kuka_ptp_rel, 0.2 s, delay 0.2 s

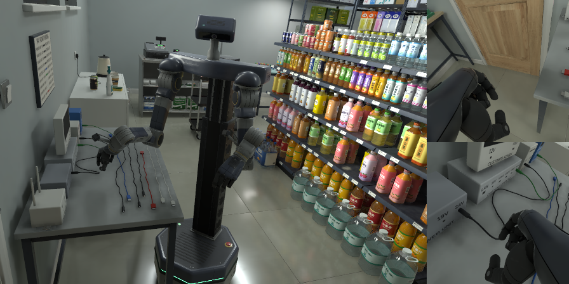R joints -1 29 -10 78 -37 -115 123, 499 -287 73, 28 -14 -95, -51 -86 -2, 15, tips 17 26 106, 17 68 107, 6 44 74, -10 41 66, -22 40 59. L joints 45 16 -17 114 37 -98 -5, 438 269 154, 0 -34 -94, -100 0 0, 9, tips 18 -29 106, 18 -64 108, 7 -43 74, -10 -41 66, -21 -39 59. Torso joints 612. Base. Camera 1408 675 752, -85 -38 -37, -45 89 10

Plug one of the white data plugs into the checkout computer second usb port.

R: PTP_REL {A1 -2.65, A2 -3.34, A3 -2.75, A4 4.87, A5 0.04, A6 1.37, A7 -2.51}
R: GRIP(15.3)
L: GRIP(9.7)
